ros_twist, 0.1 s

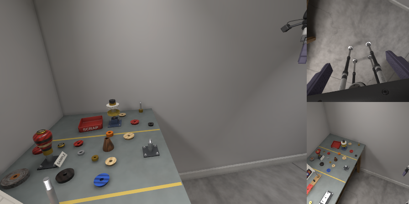R 479 -53 382, 0 0 -100, 0 -100 0, 110. Base. Camera 511 822 421, 66 -67 -33, -72 -69 -2

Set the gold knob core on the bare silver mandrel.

twist: {linear: {x: 0.000, y: 0.000, z: 0.000}, angular: {x: 0.00, y: 0.00, z: 0.00}}
gripper: {position: 0.110}
cmd_vel: {linear: {x: 0.024, y: 0.005}, angular: {z: 0.02}}
